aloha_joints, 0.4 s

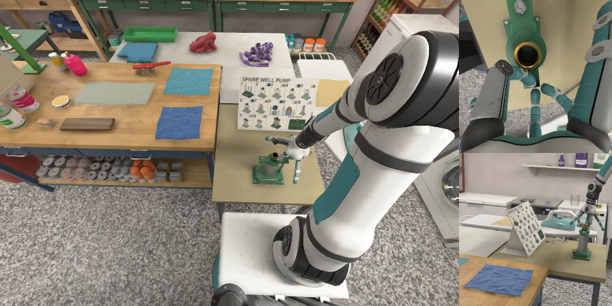R joints 14 16 135 25 25 23, 453 -50 169, 14 15 -98, 51 -86 -6, 17, tips 0 -15 132, 112 -36 130, 10 14 133, -10 14 132, -112 -36 129. Torso joints 814. Base. Camera 11 189 887, 54 2 -84, 3 -100 0
[0.244, 0.285, 2.348, 0.437, 0.444, 0.405, 0.11, 0.000, -0.015, 0.132, 0.112, -0.036, 0.130, 0.010, 0.014, 0.133, -0.010, 0.014, 0.132, -0.112, -0.036, 0.129, 0.814, 0.000, 0.000, 0.000]

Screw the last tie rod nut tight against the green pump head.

[0.253, 0.341, 2.260, 0.352, 0.609, -0.228, 0.11, 0.000, -0.017, 0.133, 0.112, -0.036, 0.130, 0.010, 0.014, 0.133, -0.010, 0.013, 0.132, -0.112, -0.036, 0.130, 0.814, 0.000, 0.000, 0.000]
